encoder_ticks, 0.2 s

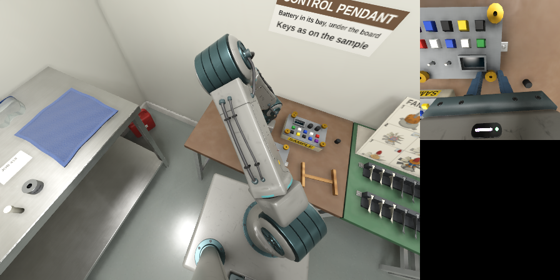R joints -54 53 -49 124 72 39 136, 456 101 63, 0 0 -100, 5 100 0, 33. Torso joints 572. Base. Camera -16 172 785, 45 16 -88, 33 -94 0
1428,2656,1495,3456,2863,2494,3601,33,572,0,0,2048

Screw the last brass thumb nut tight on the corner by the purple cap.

1418,2626,1466,3454,2809,2512,3591,33,572,0,0,2048
